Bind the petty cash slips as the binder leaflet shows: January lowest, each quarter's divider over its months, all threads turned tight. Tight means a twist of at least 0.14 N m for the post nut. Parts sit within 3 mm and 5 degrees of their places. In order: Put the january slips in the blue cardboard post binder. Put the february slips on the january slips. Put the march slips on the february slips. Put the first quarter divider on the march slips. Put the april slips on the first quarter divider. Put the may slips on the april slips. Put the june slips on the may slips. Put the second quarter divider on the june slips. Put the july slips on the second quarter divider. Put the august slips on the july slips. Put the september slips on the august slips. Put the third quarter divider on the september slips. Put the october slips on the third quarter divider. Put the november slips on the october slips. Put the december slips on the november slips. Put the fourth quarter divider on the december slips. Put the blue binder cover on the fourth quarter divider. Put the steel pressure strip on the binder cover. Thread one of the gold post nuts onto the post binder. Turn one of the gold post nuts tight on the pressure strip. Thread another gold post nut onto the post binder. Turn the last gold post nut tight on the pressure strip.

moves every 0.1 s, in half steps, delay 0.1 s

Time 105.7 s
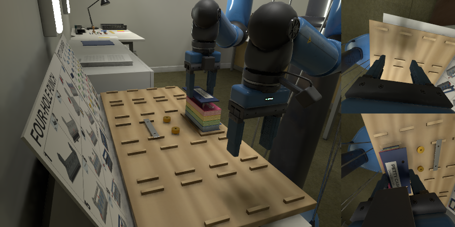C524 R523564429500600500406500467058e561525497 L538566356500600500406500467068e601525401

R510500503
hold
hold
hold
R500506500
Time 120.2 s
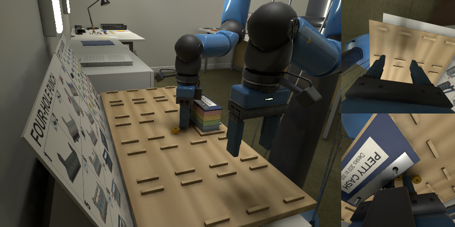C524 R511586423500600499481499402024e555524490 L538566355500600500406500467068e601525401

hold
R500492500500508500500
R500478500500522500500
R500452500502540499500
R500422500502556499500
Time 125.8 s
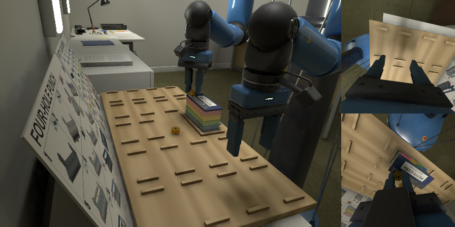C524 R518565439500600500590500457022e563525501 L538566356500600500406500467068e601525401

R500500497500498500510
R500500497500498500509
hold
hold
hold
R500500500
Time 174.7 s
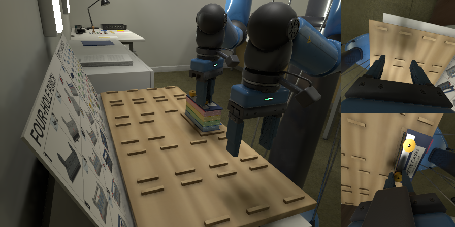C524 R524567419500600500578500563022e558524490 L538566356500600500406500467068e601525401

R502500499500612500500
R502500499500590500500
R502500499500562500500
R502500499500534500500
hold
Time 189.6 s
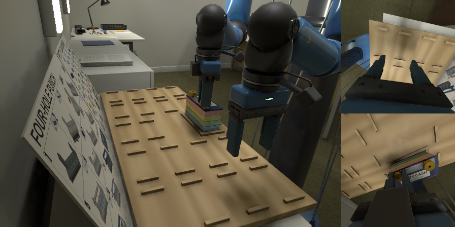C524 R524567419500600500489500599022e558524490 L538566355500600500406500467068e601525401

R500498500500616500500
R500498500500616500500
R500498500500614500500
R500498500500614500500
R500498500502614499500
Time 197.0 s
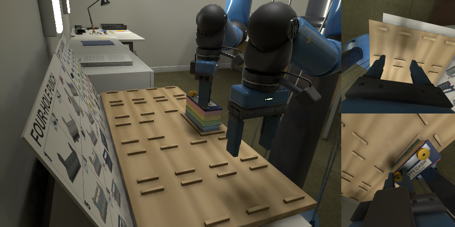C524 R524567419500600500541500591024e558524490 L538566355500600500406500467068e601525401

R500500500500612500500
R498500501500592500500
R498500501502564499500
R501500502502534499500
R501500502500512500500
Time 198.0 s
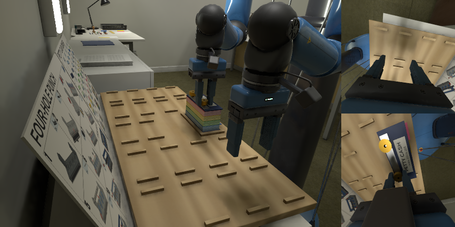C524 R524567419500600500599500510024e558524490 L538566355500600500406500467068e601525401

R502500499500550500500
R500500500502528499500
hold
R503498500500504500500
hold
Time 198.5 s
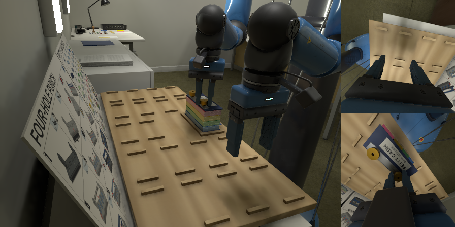C524 R524567419500600500598500479023e558524490 L538566355500600500406500467068e601525401

hold
R500500500500502500527
hold
hold
hold
hold
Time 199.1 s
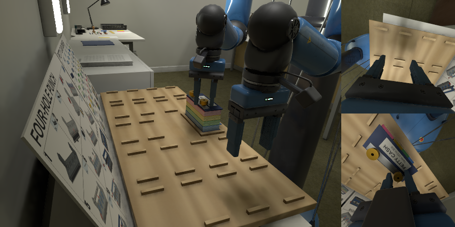C524 R524568419500600500598500479041e558524490 L538566355500600500406500467068e601525401

hold
R500496500500498500500
R502488499500486500500
R499480506500470500500
R483474534500454500500
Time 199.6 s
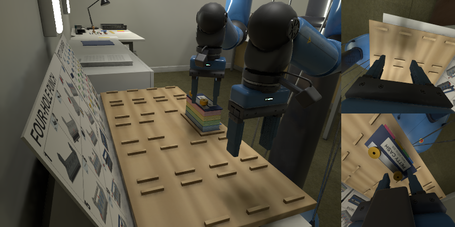C524 R524566419500600500599500483050e558524490 L538566355500600500406500467068e601525401

R469474563499442498500
R461486582499436498500
R457496590500436500500
R457500590501436502500
R456500589501436502500
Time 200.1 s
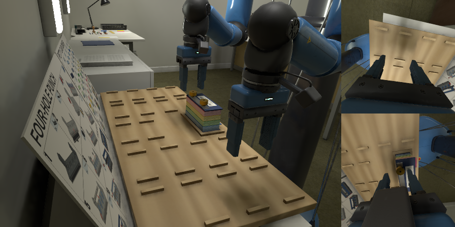C524 R515562439501600499591500542050e561525499 L538566356500600500406500467068e601525401

R456500589501436502500
R456500589501438502500
R455502592501438502500
R457500588501436502500
R464500574501436502500
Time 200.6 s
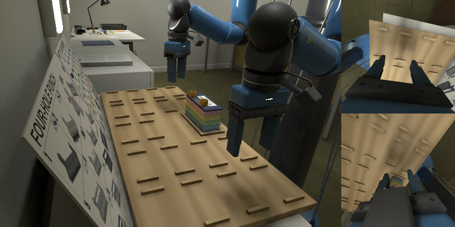C524 R504562464500600499551500586050e568525505 L538566355500600500406500466068e601525401

R471500556501438502500
R480500536501448502500
R489500522501462502500
R493500511501480502500
hold
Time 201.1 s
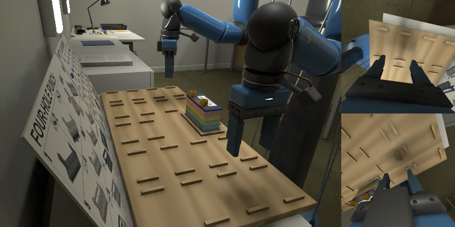C524 R498562476500600499505501600050e570524504 L538566355500600500406500467068e601525401

hold
hold
hold
hold
hold
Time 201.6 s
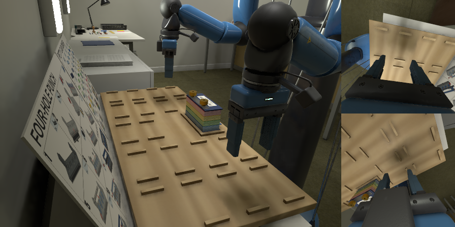C524 R498562476500600500505500600050e570524504 L538566355500600500406500467068e601525401

hold
hold
hold
hold
hold
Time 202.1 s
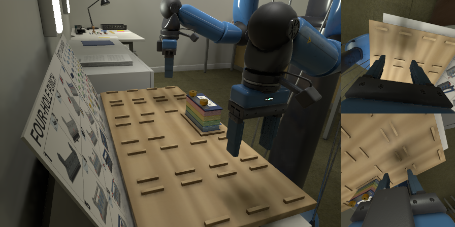C524 R498562476500600500505500600050e570524504 L538566355500600500406500467068e601525401

done
